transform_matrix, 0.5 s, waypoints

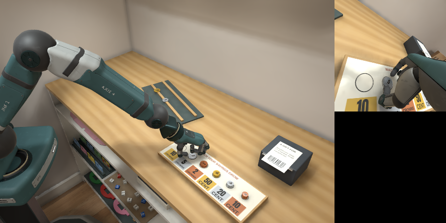R 657 72 17, 0 0 -100, 100 9 0, 19, tips 17 23 106, 17 70 108, 7 45 63. Camera 605 -563 694, -3 80 -60, 100 0 -6
matrix: -0.093 0.996 0.004 0.657 0.996 0.093 0.001 0.072 0.001 0.004 -1.000 0.017; gripper: 0.019; thumb: 0.017 0.023 0.106; index: 0.017 0.070 0.108; middle: 0.007 0.045 0.063

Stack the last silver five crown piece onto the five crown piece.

matrix: -0.172 0.985 -0.004 0.644 0.985 0.172 0.000 0.117 0.001 -0.004 -1.000 0.043; gripper: 0.018; thumb: 0.017 0.024 0.106; index: 0.017 0.071 0.108; middle: 0.006 0.044 0.073
